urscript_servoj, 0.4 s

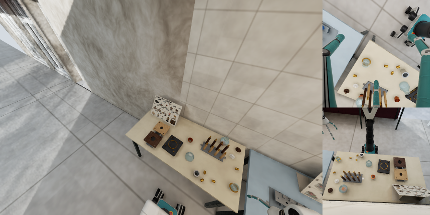R joints 87 101 -83 116 -88 93 105, 314 -467 316, 0 0 -100, 0 100 0, 175, tips 0 -96 200, 83 48 200, -83 48 200. Torso joints 476. Base. Camera 44 28 1221, 61 36 -71, 50 -87 -1
servoj([1.5124, 1.7607, -1.4445, 2.0243, -1.5373, 1.6266, 1.8352])
rq_move(0)
set_thumb([0.000, -0.096, 0.200])
set_index([0.083, 0.048, 0.200])
set_middle([-0.083, 0.048, 0.200])
set_torso([0.476])
set_base([0.000, 0.000, 0.0000])

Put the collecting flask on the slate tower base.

servoj([1.5103, 1.7354, -1.4411, 2.0261, -1.5367, 1.6289, 1.8621])
rq_move(21)
set_thumb([0.000, -0.084, 0.200])
set_index([0.073, 0.042, 0.200])
set_middle([-0.073, 0.042, 0.200])
